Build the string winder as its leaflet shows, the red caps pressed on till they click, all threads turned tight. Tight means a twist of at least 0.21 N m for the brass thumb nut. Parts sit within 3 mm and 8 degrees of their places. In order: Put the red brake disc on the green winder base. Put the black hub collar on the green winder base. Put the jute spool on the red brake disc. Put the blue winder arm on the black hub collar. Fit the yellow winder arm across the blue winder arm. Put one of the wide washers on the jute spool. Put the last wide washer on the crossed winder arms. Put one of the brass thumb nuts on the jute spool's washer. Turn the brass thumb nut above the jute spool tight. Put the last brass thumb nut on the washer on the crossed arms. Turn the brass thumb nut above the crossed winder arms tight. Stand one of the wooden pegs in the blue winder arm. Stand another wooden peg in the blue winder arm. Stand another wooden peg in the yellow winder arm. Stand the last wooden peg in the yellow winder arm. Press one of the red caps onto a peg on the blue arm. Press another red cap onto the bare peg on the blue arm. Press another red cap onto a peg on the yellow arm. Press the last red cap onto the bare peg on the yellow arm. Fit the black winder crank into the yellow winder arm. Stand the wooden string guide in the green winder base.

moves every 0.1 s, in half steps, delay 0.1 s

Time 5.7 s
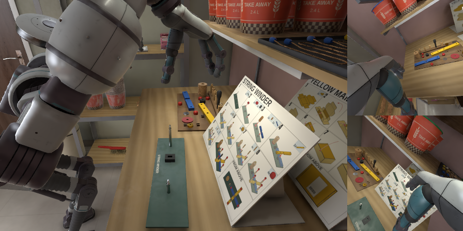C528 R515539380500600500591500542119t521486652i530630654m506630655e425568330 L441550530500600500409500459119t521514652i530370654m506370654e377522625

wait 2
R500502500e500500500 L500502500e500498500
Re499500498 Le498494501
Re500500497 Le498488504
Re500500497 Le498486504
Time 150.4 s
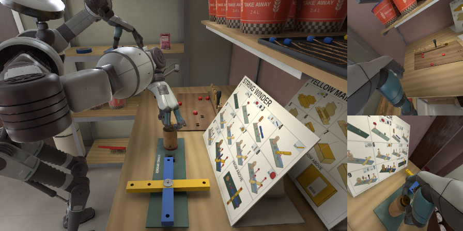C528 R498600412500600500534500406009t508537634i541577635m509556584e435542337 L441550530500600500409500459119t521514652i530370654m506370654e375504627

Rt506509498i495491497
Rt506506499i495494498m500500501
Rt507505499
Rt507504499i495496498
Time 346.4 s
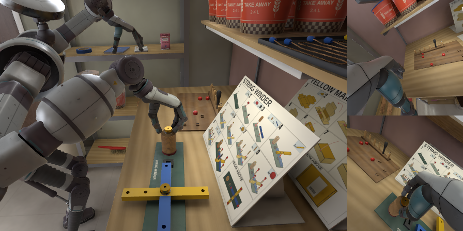C528 R496597406500600500597500524036t521529654i534585655m509585654e394580321 L441550530500600500409500459119t521514652i530370654m506370654e375504627

Rt500502500
Rt500505500i500496500m500497500
Rt500506500i500495500m500495500
Rt500506500i500495500
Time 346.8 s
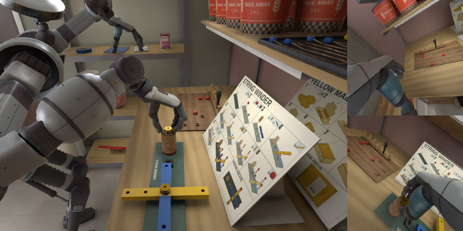C528 R496597406500600500597500524028t521534653i534582655m509583654e394580321 L441550530500600500409500459119t521514652i530370654m506370654e375504627

Rt500505500i500495500m500495500
Rt500505500i500495500m500501500
Rt500505500i500495500m500501500
Rt500505500i500499500
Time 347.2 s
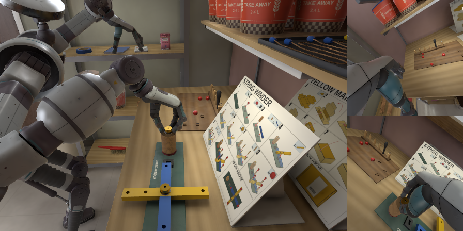C528 R496596406500600500597500524020t521539654i534577655m509583655e394580321 L441550530500600500409500459119t521514652i530370654m506370654e375504627

Rt500506498i499497499m500495499
Rt502516495i498491497m499490497
Rt503525490i498486495m499486495
Rt502523492
Rt502517494i498490497m500491497
Ri498491497
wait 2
R500498500500508500500
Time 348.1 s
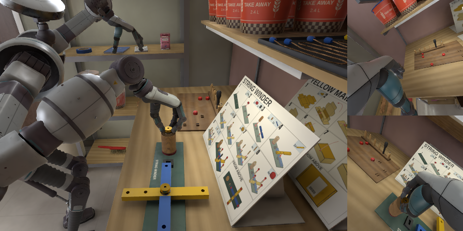C528 R496597406500600500597500524016t522541653i534576654m509580654e394580321 L441550530500600500409500459119t521514652i530370654m506370654e375504627

R500498500500518500500
R500500500500526500500
R502500499500528500500
R502498499500528500500t503519494i498491497
